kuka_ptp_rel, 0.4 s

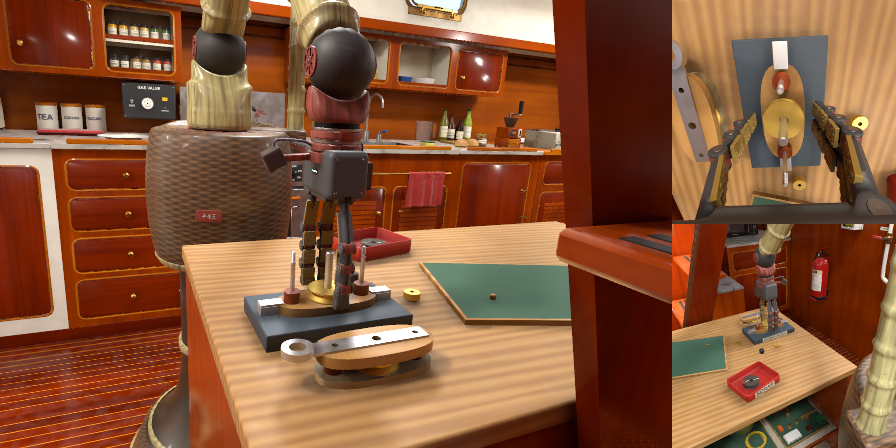R joints -21 40 29 68 0 43 -87, 673 242 54, 0 0 -100, -95 -31 0, 76. Torso joints 328. Base. Camera 1246 190 285, -96 10 -25, 9 99 6

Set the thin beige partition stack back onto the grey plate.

PTP_REL {A1 -0.06, A2 -1.35, A3 -0.29, A4 0.63, A5 0.01, A6 0.99, A7 0.05}
